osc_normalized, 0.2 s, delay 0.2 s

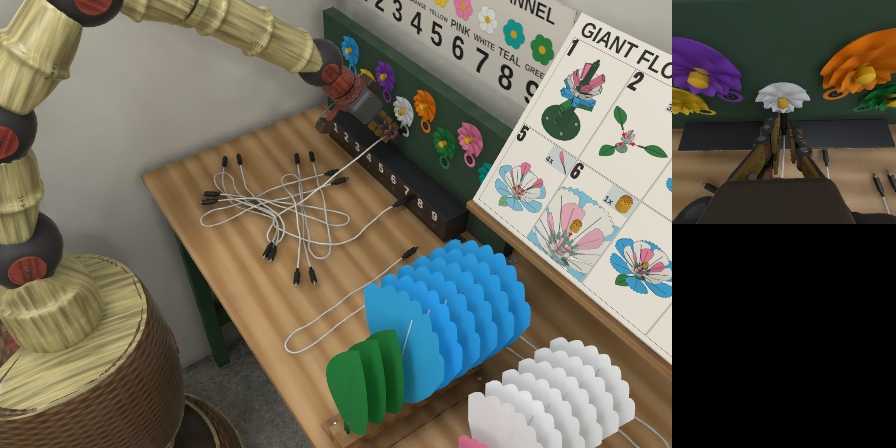R 759 53 134, 59 5 -81, 9 -100 0, 10. Camera 179 -831 919, 32 63 -71, 88 -48 -4

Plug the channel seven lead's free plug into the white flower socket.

[0.013, -0.001, -0.014, 0.001, -0.071, -0.010, 0.98]
